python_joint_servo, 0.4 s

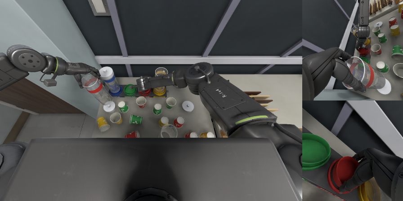R joints 72 0 -118 67 36 -58 103, 553 53 12, 2 0 -100, 100 -6 2, 80, tips 13 -7 104, 18 85 105, 4 85 105, -10 81 102, -23 80 90. L joints 70 88 -74 124 100 -52 -21, 415 287 259, 0 0 -100, -61 79 0, 75, tips 13 8 104, 18 -82 106, 4 -78 106, -11 -76 102, -23 -76 91. Torso joints 809. Base. Head 0 63. Camera 117 2 647, 45 0 -89, 0 -100 0
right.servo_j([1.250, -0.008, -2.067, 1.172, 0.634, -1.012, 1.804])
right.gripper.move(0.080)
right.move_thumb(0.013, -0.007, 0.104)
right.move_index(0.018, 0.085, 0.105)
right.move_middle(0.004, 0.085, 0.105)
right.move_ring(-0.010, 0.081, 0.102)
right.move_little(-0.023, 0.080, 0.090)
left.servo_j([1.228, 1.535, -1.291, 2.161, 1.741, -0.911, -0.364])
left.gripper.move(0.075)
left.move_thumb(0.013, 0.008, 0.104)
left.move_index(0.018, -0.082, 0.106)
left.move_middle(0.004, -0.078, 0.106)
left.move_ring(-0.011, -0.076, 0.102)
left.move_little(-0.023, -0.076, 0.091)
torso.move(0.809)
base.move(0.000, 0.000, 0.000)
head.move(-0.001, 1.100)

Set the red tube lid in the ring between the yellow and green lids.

right.servo_j([1.197, -0.004, -2.026, 1.138, 0.581, -1.013, 1.780])
right.gripper.move(0.065)
right.move_thumb(0.013, 0.011, 0.107)
right.move_index(0.017, 0.075, 0.107)
right.move_middle(0.004, 0.079, 0.105)
right.move_ring(-0.010, 0.078, 0.102)
right.move_little(-0.023, 0.081, 0.090)
left.servo_j([1.229, 1.535, -1.291, 2.161, 1.742, -0.913, -0.364])
left.gripper.move(0.060)
left.move_thumb(0.013, -0.021, 0.107)
left.move_index(0.017, -0.069, 0.107)
left.move_middle(0.004, -0.067, 0.105)
left.move_little(-0.023, -0.077, 0.091)
head.move(-0.001, 1.098)
